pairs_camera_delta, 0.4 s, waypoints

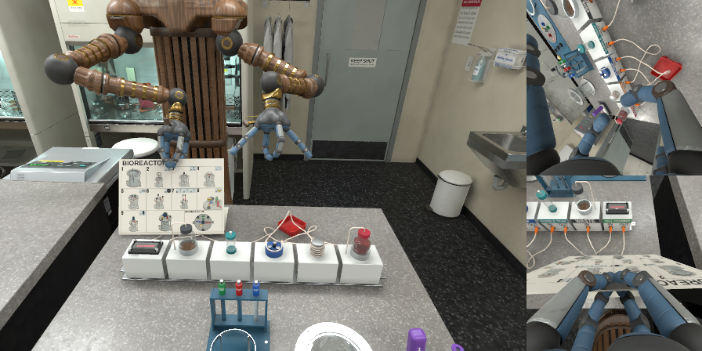R -367 -45 1265, -3 98 -18, -70 11 71, 3, tips 0 -9 178, 11 1 179, -1 13 178, -13 2 177. L 35 -62 1130, 2 99 -12, -34 12 93, 35, tips 0 28 163, 146 0 157, 0 -27 163, -145 0 158. Base. Camera 812, 2 -88 -47

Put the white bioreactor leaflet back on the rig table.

R: position x=-2 y=+0 z=-1 rotation rx=-0.1 ry=+0.0 rz=+0.0 grip=-3 thumb thumb_x=+0 thumb_y=+18 thumb_z=-12 index index_x=-21 index_y=+0 index_z=-14 middle middle_x=+9 middle_y=-15 middle_z=-9 ring ring_x=+12 ring_y=-8 ring_z=-7 | L: position x=+0 y=+0 z=+0 grip=-1 thumb thumb_x=+0 thumb_y=+0 thumb_z=+0 index index_x=+0 index_y=+0 index_z=+0 middle middle_x=+0 middle_y=+0 middle_z=+0 ring ring_x=+0 ring_y=+0 ring_z=+0 | base forward=+0 left=+0 turn_left=+0.0
